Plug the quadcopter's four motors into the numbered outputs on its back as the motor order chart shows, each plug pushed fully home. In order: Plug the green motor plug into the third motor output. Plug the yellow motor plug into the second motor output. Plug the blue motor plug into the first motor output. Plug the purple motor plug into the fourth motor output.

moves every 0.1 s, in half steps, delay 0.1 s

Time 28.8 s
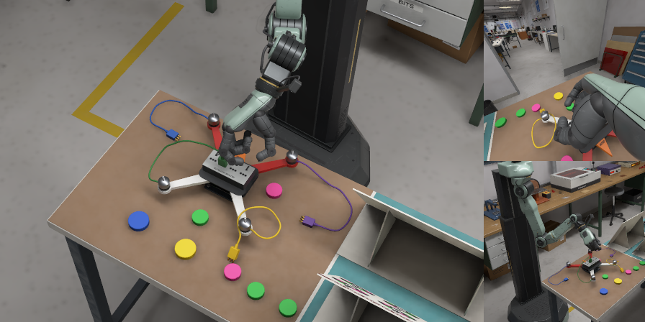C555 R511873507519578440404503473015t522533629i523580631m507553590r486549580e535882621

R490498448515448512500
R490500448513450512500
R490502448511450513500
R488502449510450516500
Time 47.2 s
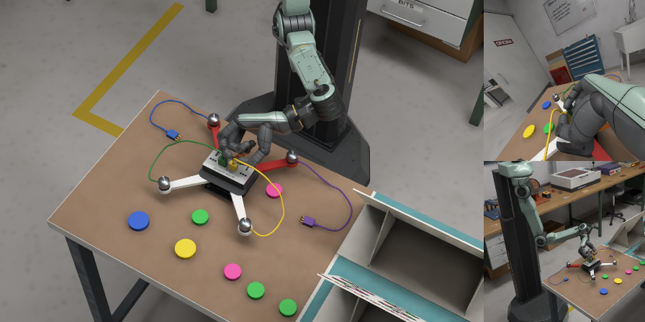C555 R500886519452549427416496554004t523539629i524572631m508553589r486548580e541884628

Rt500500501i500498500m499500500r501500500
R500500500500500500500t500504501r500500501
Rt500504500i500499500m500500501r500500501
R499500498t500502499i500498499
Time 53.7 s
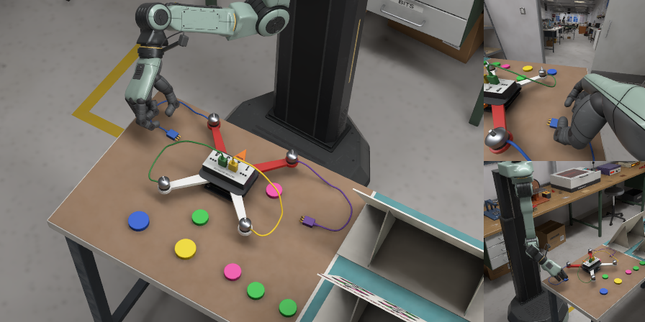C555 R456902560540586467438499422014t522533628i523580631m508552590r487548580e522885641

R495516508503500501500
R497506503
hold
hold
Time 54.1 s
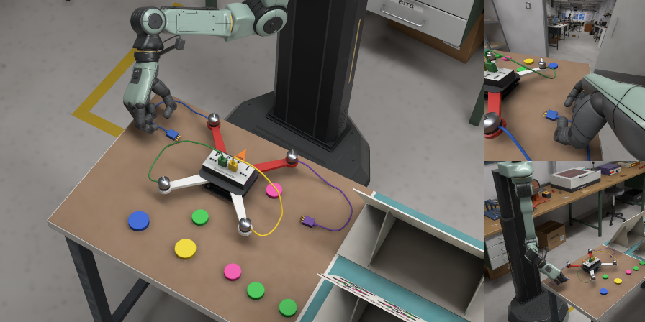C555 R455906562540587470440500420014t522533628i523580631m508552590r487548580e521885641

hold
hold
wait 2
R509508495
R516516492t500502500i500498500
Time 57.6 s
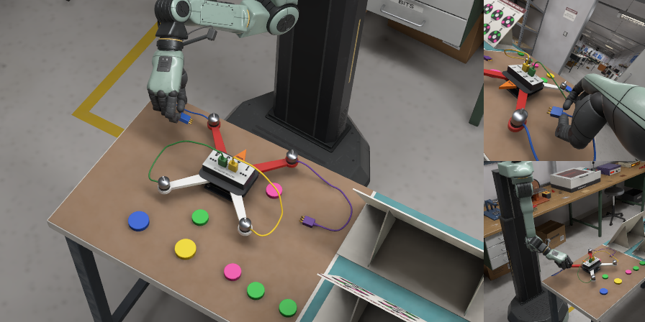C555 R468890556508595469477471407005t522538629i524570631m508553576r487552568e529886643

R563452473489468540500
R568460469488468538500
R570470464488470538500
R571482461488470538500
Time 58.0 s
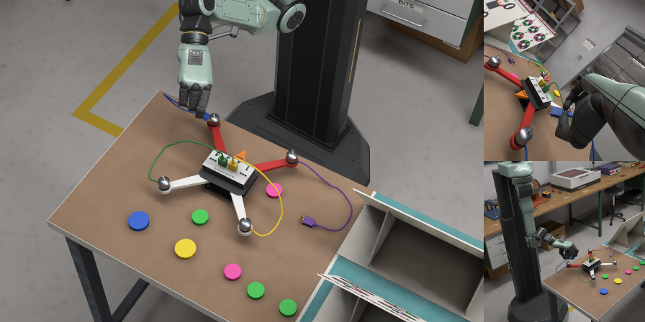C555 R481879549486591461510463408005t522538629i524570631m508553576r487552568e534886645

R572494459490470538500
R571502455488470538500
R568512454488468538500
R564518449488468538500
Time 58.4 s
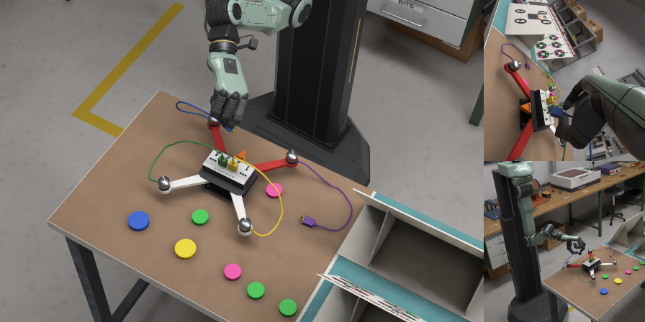C555 R496878539469581450542465416005t522538629i524570631m508553576r487552568e538886650

R559520445488470538500
R547522441488470538500
R533522437488468538500
R513520442490470536500
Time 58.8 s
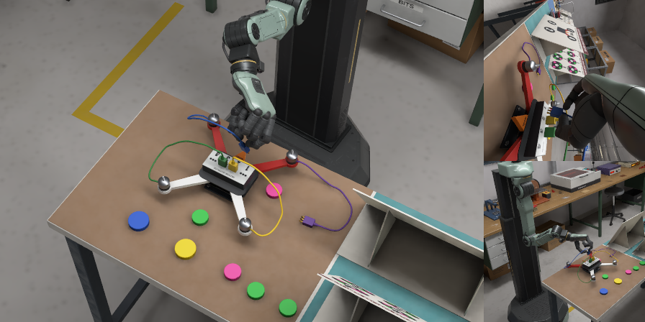C555 R507881526460566437569477432005t522538629i524570631m508553576r487552568e539886651

R498516452491474533500
R490512467492478526500
R491506480494484519500
R495502491496490512500
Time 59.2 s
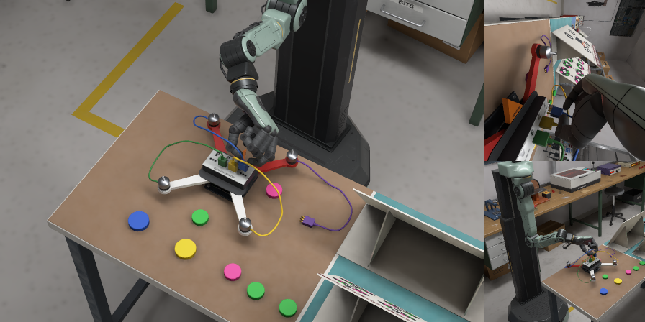C555 R506884516458552425584492447005t522538629i524570631m508553576r487552568e536886645

hold
hold
hold
hold
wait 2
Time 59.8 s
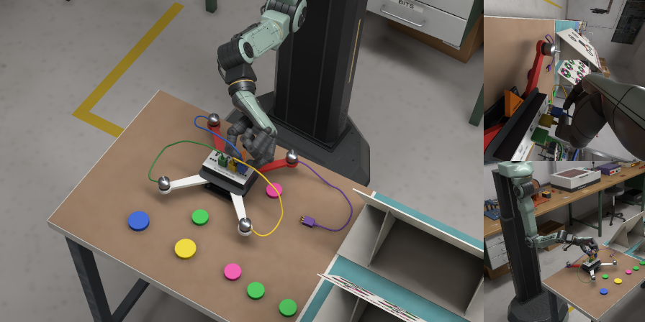C555 R506884515459550424586494450005t522538629i524570631m508553576r487552568e535886644

R500502500502498493500
R502502499503494490500
R502504499502496493500
R499508498
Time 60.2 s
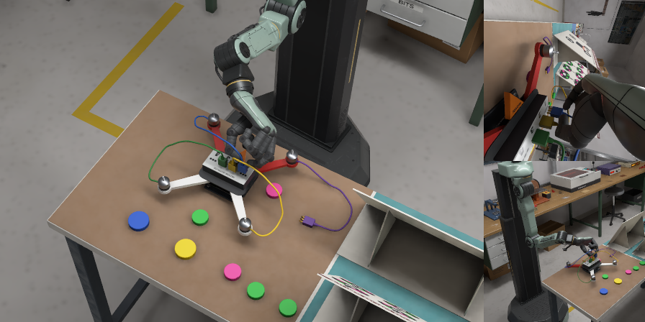C555 R507884515463552423587491452005t522538629i524570631m508553576r487552568e535886643

R500510500
R500508500
R500508500
R500508500
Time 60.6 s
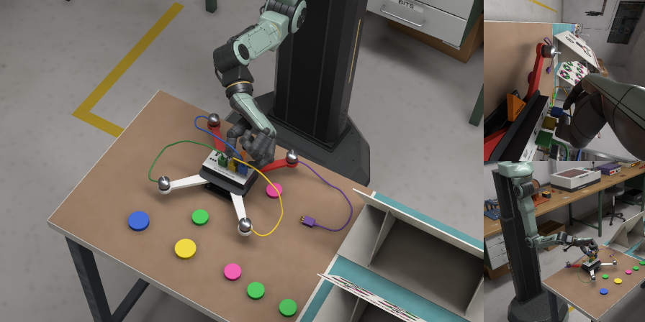C555 R507886515463552423587490452005t522538629i524571631m508553576r487552568e535886643

R499508498
hold
hold
R499510498t502512495i502487494
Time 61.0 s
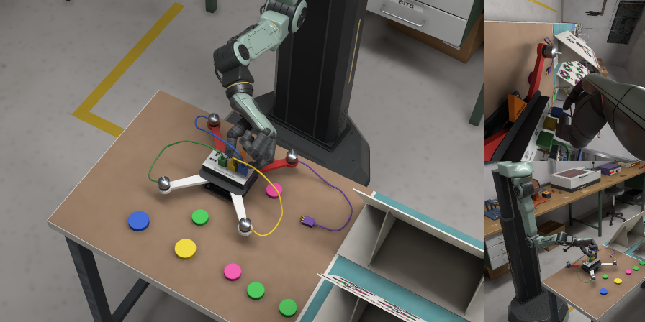C555 R507886515463552423587490451005t522538629i524571631m508553576r487552568e535886643

R497514499t502515493i503485492
R497518499501500497500i503484491m500501499
R497520497t503515493
R497522497
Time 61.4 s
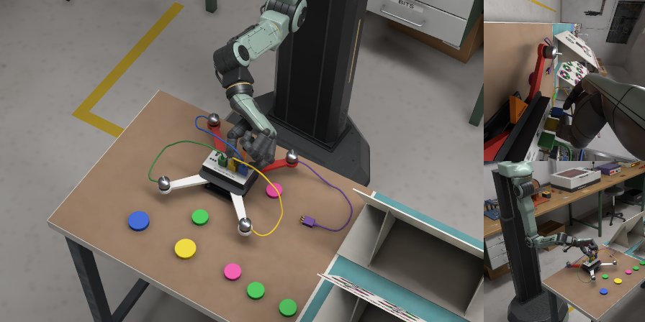C555 R507887515464552423587489451005t521538628i524571631m508554576r487552568e535886644

R497524497
R497526497
R494526496
R494524496
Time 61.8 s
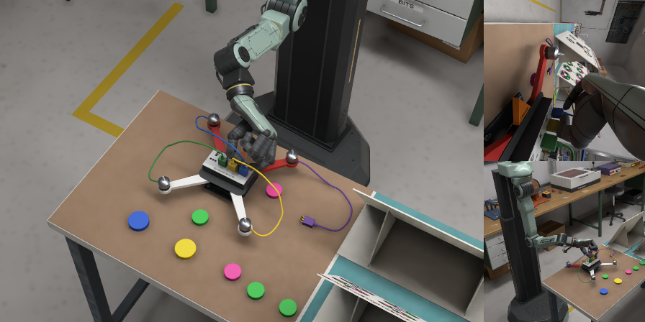C555 R507888515464552423587489451005t520539628i524571632m508554575r487552568e535886644

hold
hold
R497514497t504513495i503485492
R499508498502500499500t503509497i502489495
R499504498500500500500t501503499i501496499
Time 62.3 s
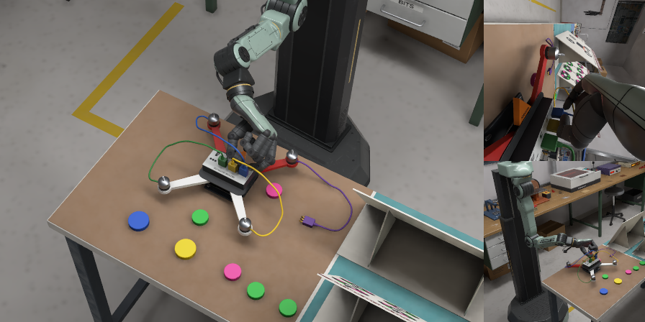C555 R507888515464552423587489451005t520539628i524571632m508554575r487552568e535886644

R499500498t500500499i500501500
Rt500499500
R499500498i500502500
R499498498500502506500t500498500
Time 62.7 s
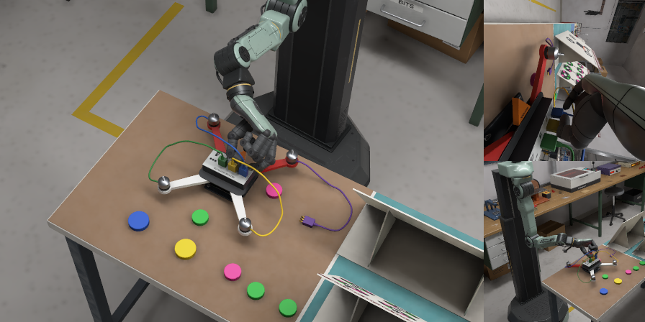C555 R507888515464552423587489451005t520539628i524572632m508554575r487552568e535886645

R499494496500504513500t502500501i500497499m500498514r500497512
R499494496500504517500t503505499i501493496m500498513r500497511
R499494496499502515500t503511497i502488494m500499507r500499505
R499496498501502508500t503515494i503486492m500500496r500500497
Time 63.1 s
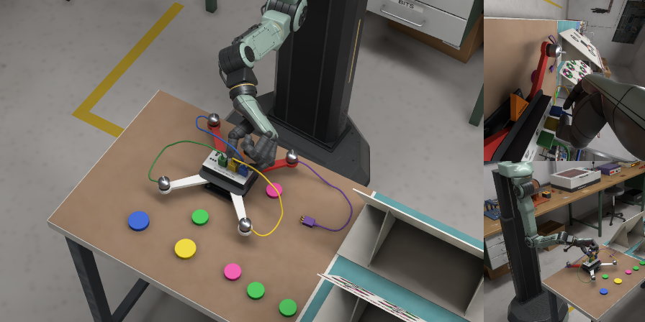C555 R507887515458549424586496449003t521539628i524571631m508552586r487549577e536886645

Rt502512495m500500496
R497502499499500498500t501509496i501493497m500500496r500500497
R497506499500500494500t500505498i500496499m500500496r500500497
R497510499501500491500t500502499i500498500r500501497
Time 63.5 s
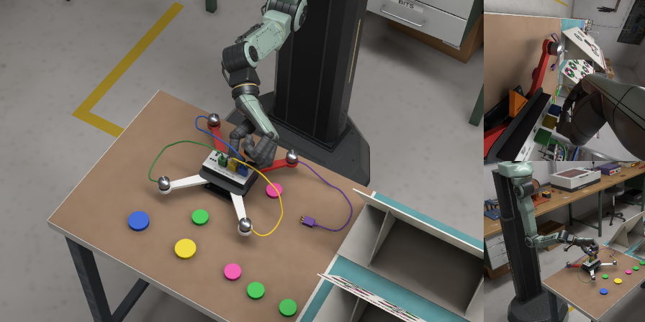C555 R506886514455548425586499449000t523545627i525565628m508552583r487549574e536886645

R496512499502500493500i500497500m500500496r500501497
R497516499t501502500i500498500r500501497
R497520499t501501500m500501498r500501498
R497524499i500499500m500501500
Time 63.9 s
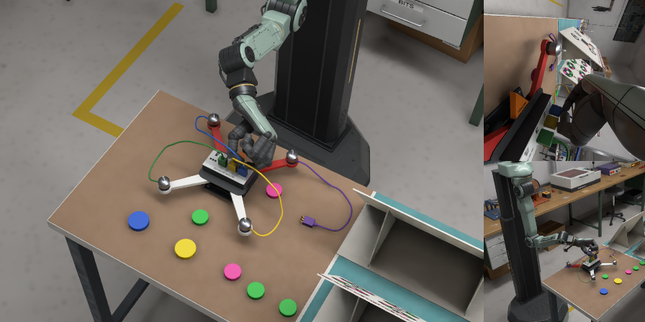C555 R506887514457550424586495448000t522544627i525565629m508552578r487550570e535886644

R497528497t501500500i500499501m500501502r500500502
R497530497502498499500m500500504r500499503
R497528497t500499501i500500502m500499505r500499504
R497518497m500499505r500499504
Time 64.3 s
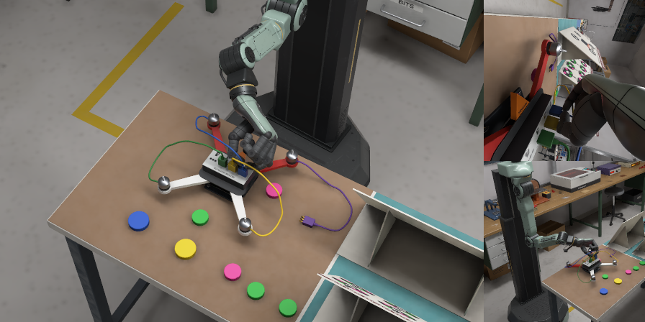C555 R506887514458549424586494449000t522545627i525566628m508553579r487550571e536886645

R497506499m500500502r500500502
R497500499t501500500i500499500m500501499r500500499
R497496497t500500499i500500499m500500497r500501497
R497496499i500501499m500500498r500500498
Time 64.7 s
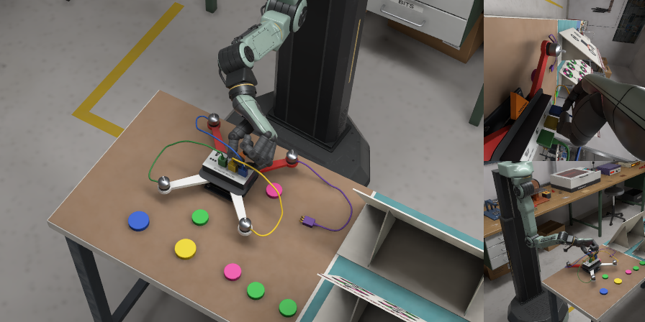C555 R506887515458550424586495449000t522544628i525566630m508553583r487549573e535886644

Rt499499500r500500499
Rt500498500i500501500
Rm500500499
R501500502
R505498509
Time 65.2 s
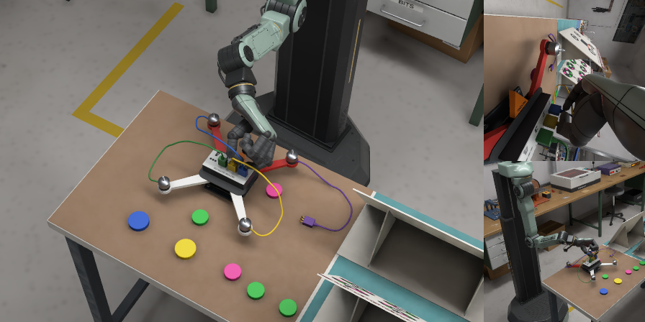C555 R506886514458550424586495449000t522543627i525567629m508553581r487550571e535886644

R515494518499502498500i500501500m500500501r500500501
R529484528502510495500t500500501i500502501m500500505r500499504
R543472529504518492500t500498501i499504501m500500507r500499506
R548466515505524490500t500495501i499507501m500500507r500499506
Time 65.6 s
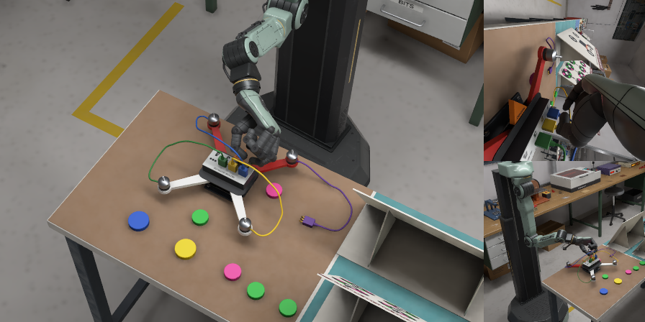C555 R509885518457552426584494446000t522542627i525568629m508553582r487549573e537886648

R546466498504528488500t500491502i498509501r500500504
R543474484505532485500t500492502i499508501
R543482472505532485500t500495500m500500501r500500501
R543488465505534485500r500500501
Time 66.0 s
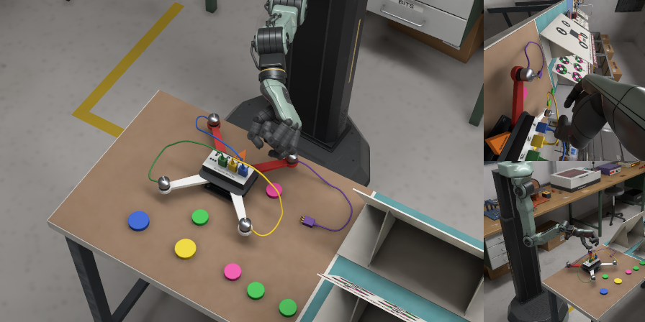C555 R519878519447559439570489429011t522535629i523578630m508552588r487549579e537886648

R544494456507538483500i500501500m500500501
R544500450506540481500
R542508446506540481500
R540516447506542481500
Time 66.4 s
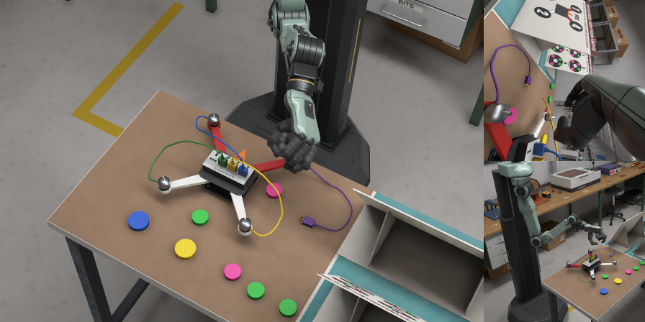C555 R528877510440568458545485412014t522533628i523580631m508552589r487549580e538885632

R536526453506542481500
R533536461506540481500
R526546467506540481500
R521552471506542481500
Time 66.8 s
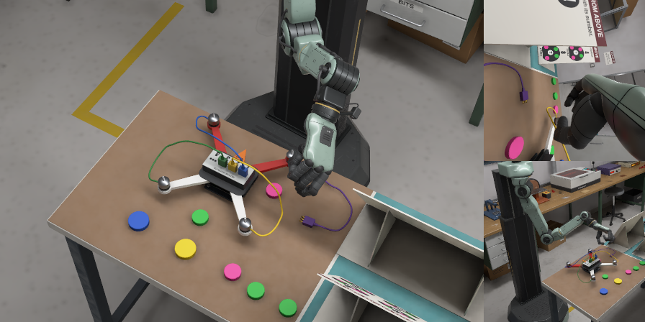C555 R536883501441579481512485402014t522533628i523580631m508552589r487549580e545880615

R519556476508540480500
R517556481506540481500
R512552485507538483500
R507544489505532483500
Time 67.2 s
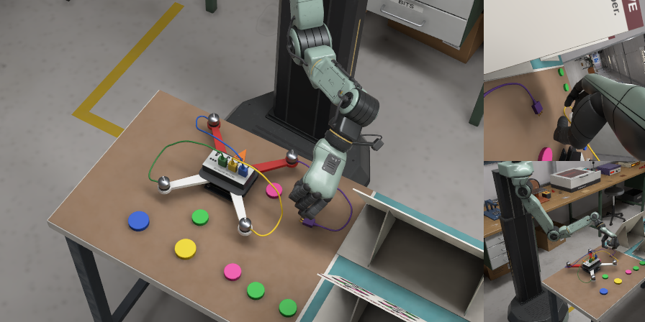C555 R541896496451587503478491403014t522533628i523580631m508552589r487549580e550875603

R504532492503526486500
R503520497503520490500
R502508499
R500502500499502498500
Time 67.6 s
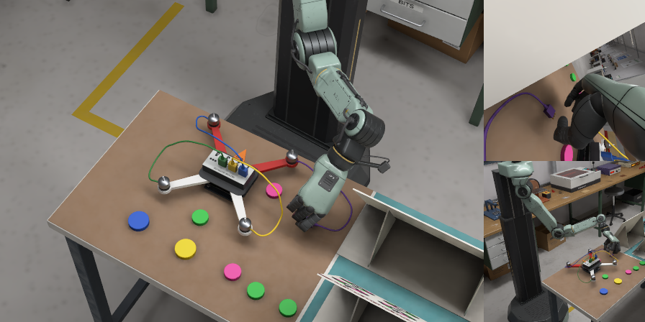C555 R542904495462591515457497410014t522533628i523580631m508552589r487549580e551871596

R500500500
hold
hold
hold
hold
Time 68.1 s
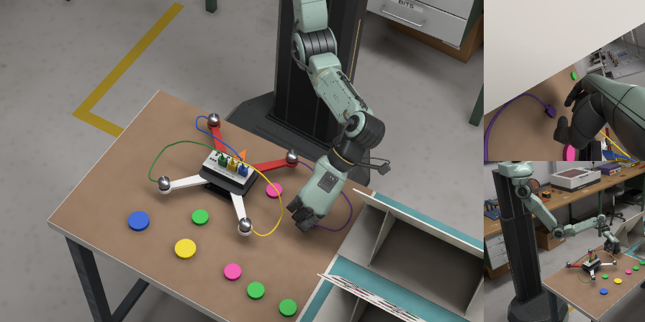C555 R542904495462591515456497410014t522533628i523580631m508552589r487549580e551871596

hold
R511510496
R523520492t500501500i500498500
R526524490t500505500i501495500
R523526492
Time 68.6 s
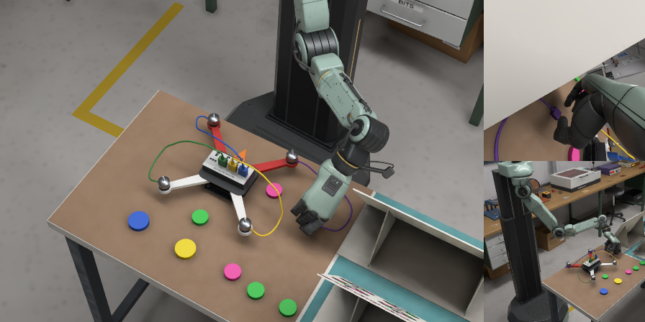C555 R545907493462591516456497410013t522533628i523579631m508552589r487549580e552870595

R512522493i501495500
R506514498500500500500i500495500
R502508499t500501500i500495500
R502504499t500499500i500498500
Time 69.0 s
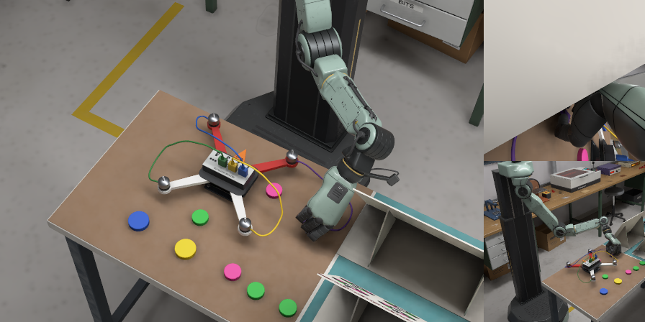C555 R548911492462591516456497410006t522538629i524573631m508552589r487549580e554869594

Rt500501499i500497498m500500499r500500499
Rt501505497i501494496m500500496r500500496
Rt501508496i502492495
Rm500500496r500500496
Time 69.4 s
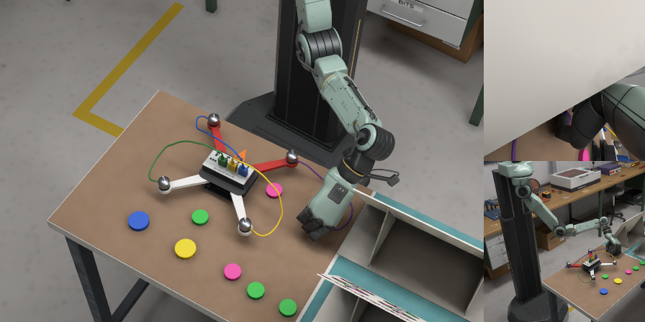C555 R548912492462591516456497410006t522537628i524572630m508553587r487549577e554869594

Rt501510496i502490496m500500496r500500497
Rm500500496r500500497
Rm500500496r500500497
Rm500500496r500501497
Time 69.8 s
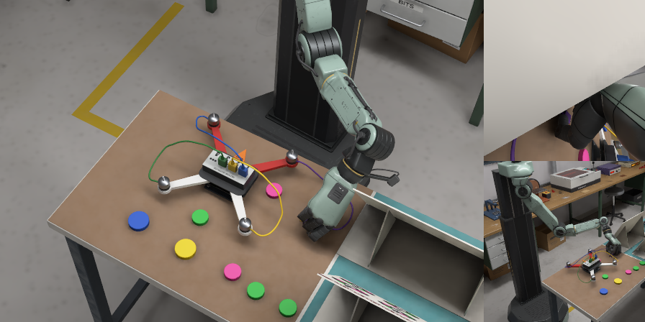C555 R548912492462591516456497410006t522537629i525571631m508553582r487549573e554869594

hold
Rm500500497r500501497
hold
Rm500501498r500501498
hold
R498500501499502498500m500501498r499502499
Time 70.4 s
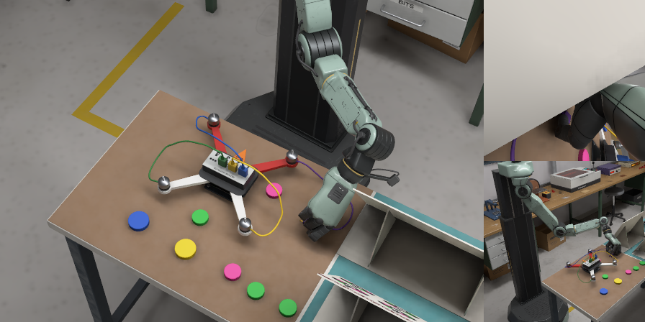C555 R548912492462591516456497410006t522537629i525571631m508553577r487550569e554869594

R499490503492508496500
R497476503483514495500
R493456509474518492500
R486440516469524490500
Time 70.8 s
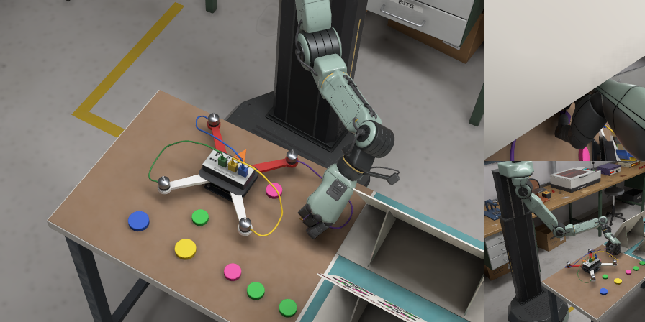C555 R548909492465593512451493413006t522537629i525571631m508554575r486552568e554870595

R479432525464528490500
R470428534462530488500
R462432541462530488500
R456440548462532488500
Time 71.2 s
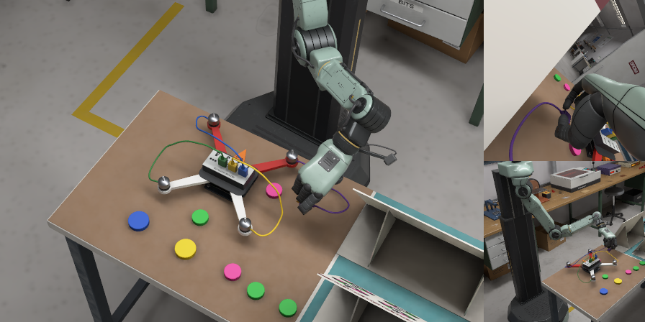C555 R544895497474596492434476429006t522537629i525571631m508554575r486552568e551875604

R449448553462532488500
R446456556462532488500
R440466558462532488500
R436476557462532488500
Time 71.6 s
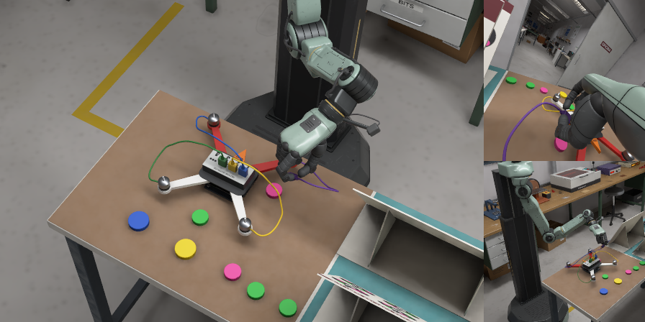C555 R534883507478592469417465456006t522537629i525571631m508554575r486552568e547880616

R433486556460532489500
R431496557460532489500
R431504555462532488500
R429512551462532488500
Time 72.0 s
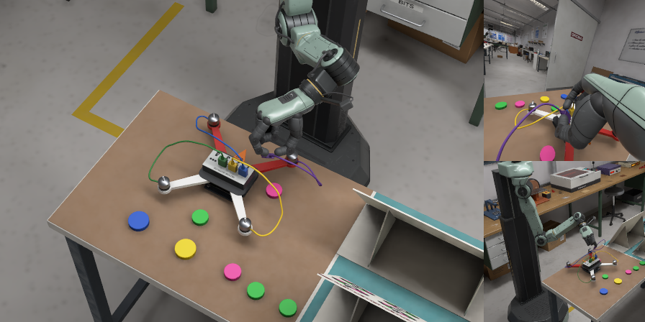C555 R520879519476581447407465488006t522537629i525571631m508554575r486552568e541885631

R430516547460532489500
R428518541460532489500
R427522527462532488500
R429522511462532488500
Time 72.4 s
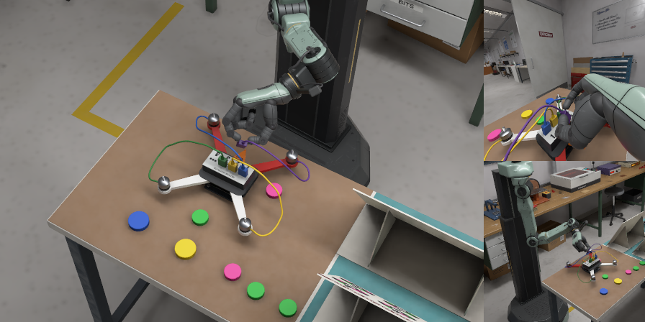C555 R504881530468565431405475520006t522537629i525571631m508554575r486552568e538886645

R443520491464530490500
R460516478467528491500
R477510477472522493500t501511496i501489495
R488506483481516494500
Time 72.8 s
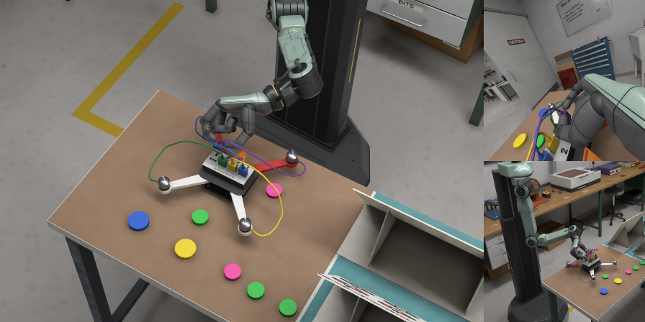C555 R490885529456547423411492546006t522537629i525571631m508554575r486552568e537886643

R495502491490510495500
hold
hold
hold
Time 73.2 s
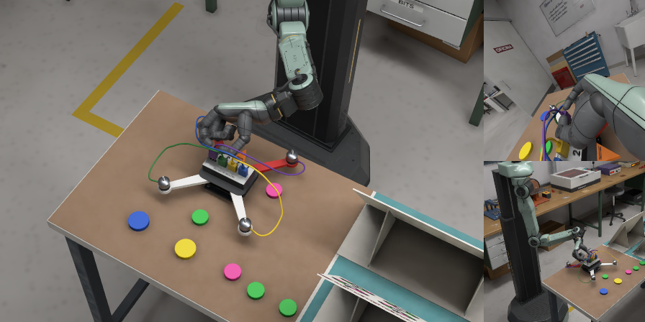C555 R489885526451541423415499553006t521536630i524570631m508554575r486552568e538886639

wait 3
R497502503495496493500
R496504506493494486500
R498506505494496489500
R499508503
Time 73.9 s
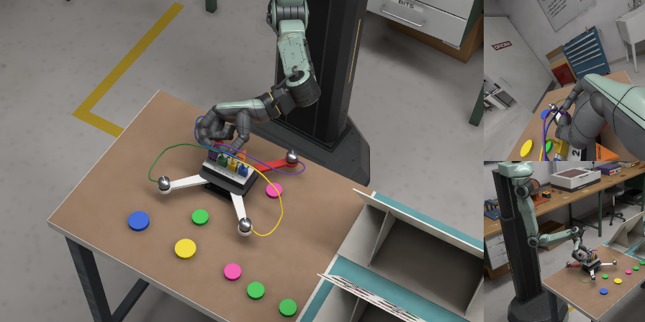C555 R488886527455541420414505551006t521536630i524570631m508554575r486552568e537886641

R500510500
R499508498
R500506500
R500508500
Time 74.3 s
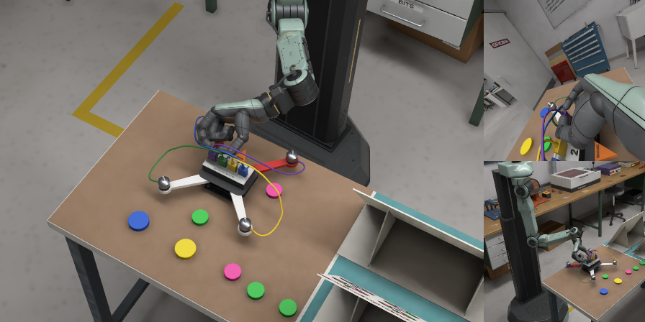C555 R488887527456541420414507550006t521536630i524570631m508554575r486552568e537886642

hold
hold
R499510498t502514493i503488493m500500501
R499514498501500502500t502517492i503485492
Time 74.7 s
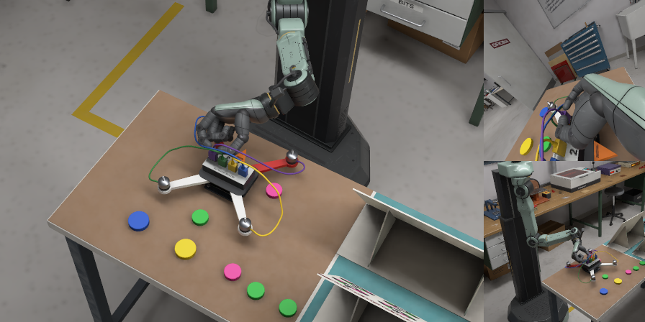C555 R488887527456540420414507550007t522536630i524570631m508554575r486552568e537886642

R500516500t502518492
R497518499i502485492
R497520497502498499500
R499522496
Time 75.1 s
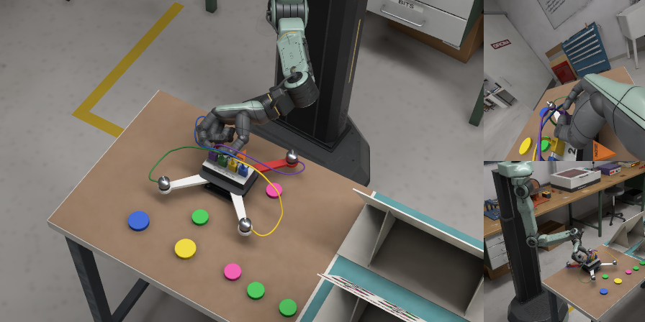C555 R488889527456540419414506550006t524536630i525570631m508554576r486552568e537886643

R499522496
R497524497
hold
hold
